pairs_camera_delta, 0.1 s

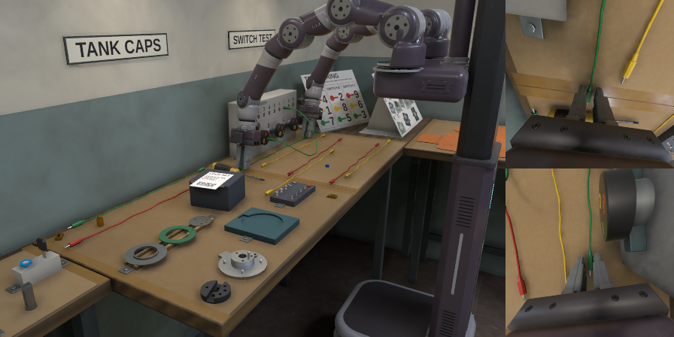R 236 -145 1809, -15 99 3, -87 -14 46, 18. L -32 -12 1436, -8 98 17, 83 16 -53, 18. Base. Camera 468, -2 -95 -32

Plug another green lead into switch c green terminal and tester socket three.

R: position x=+4 y=+0 z=+0 rotation rx=-0.1 ry=-3.3 rz=-1.1 | L: position x=+1 y=+1 z=+0 rotation rx=-0.1 ry=-1.4 rz=-0.6 | base forward=+0 left=+0 turn_left=+0.0
